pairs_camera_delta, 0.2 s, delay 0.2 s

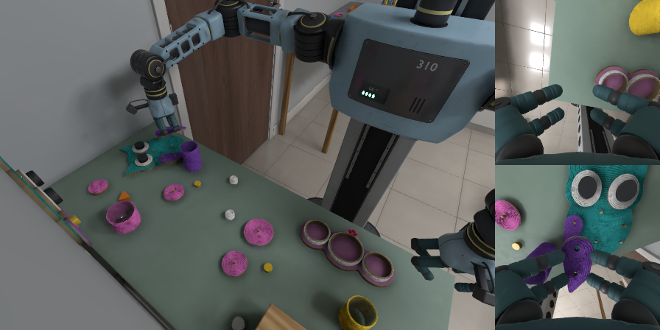R -256 -106 817, 2 70 71, -49 -62 62, 28, tips 19 -22 108, 19 23 109, -19 20 109, -19 -20 109. L 381 220 503, 1 70 72, -92 -28 28, 35, tips 18 26 110, 19 -26 110, -19 -25 110, -19 26 110. Base. Camera 618, -1 -70 -72

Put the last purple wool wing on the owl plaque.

R: position x=-73 y=-33 z=+82 rotation rx=+0.3 ry=-5.8 rz=-5.1 grip=-4 thumb thumb_x=+0 thumb_y=+1 thumb_z=-1 index index_x=+0 index_y=-2 index_z=-1 middle middle_x=+0 middle_y=-6 middle_z=-4 ring ring_x=+0 ring_y=+4 ring_z=-3 | L: position x=+0 y=+0 z=+0 grip=-1 thumb thumb_x=+0 thumb_y=+0 thumb_z=+0 index index_x=+0 index_y=-1 index_z=+0 middle middle_x=+0 middle_y=+0 middle_z=+0 ring ring_x=+0 ring_y=+0 ring_z=+0 | base forward=+0 left=+0 turn_left=+0.0
